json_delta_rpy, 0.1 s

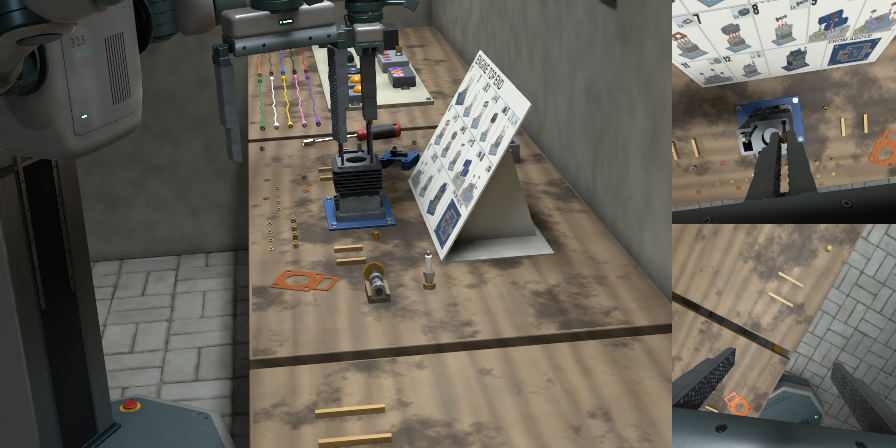R 732 -405 348, 0 1 -100, -64 -77 0, 128. L 559 205 208, 0 0 -100, 50 -86 0, 9. Base. Camera 1372 -1529 734, -43 83 -36, 90 44 -6

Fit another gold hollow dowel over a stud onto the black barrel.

{"left": {"position": {"x": -0.2, "y": -0.9, "z": -1.8}, "grip": 0.00}}
